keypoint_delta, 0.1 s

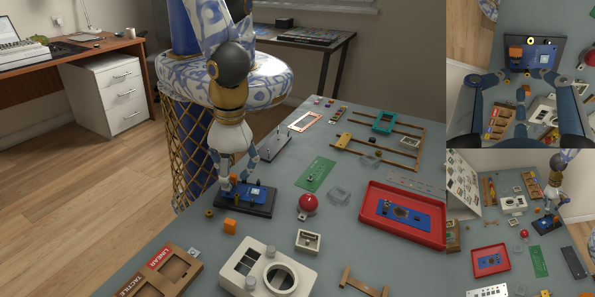R 10 394 476, 2 100 3, 71 1 -71, 40, tips 0 -28 147, 24 14 147, -24 14 147. Base. Camera 480, -1 56 83, 100 2 0

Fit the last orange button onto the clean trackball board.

R499502479488501476508500524t500500501i501500500m500500500 B500500500
